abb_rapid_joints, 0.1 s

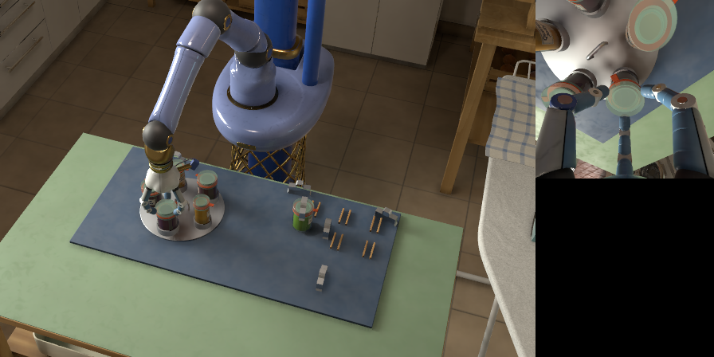R joints 8 38 -1 92 1 50 -25, 563 -74 107, 0 0 -100, 96 27 0, 53, tips 0 -34 146, 30 17 147, -30 17 146. Torso joints 536. Base. Camera 1719 542 1537, -67 -20 -72, -31 95 3
MoveAbsJ [7.9,38.3,-0.7,91.5,0.8,50.3,-25.0], vmax, fine, tool0;
g_MoveTo 52.5;
Set_thumb [0.0,-33.7,146.5];
Set_index [30.1,17.2,146.6];
Set_middle [-29.8,17.2,146.4];
Set_torso [535.8];
Set_base [0.0,0.0,0.0];

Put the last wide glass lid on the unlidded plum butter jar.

MoveAbsJ [7.9,38.8,-0.7,91.7,0.8,49.6,-24.9], vmax, fine, tool0;
g_MoveTo 38.1;
Set_thumb [0.0,-24.0,143.7];
Set_index [17.2,9.7,142.8];
Set_middle [-17.7,10.6,142.6];
Set_base [0.0,-0.1,0.0];
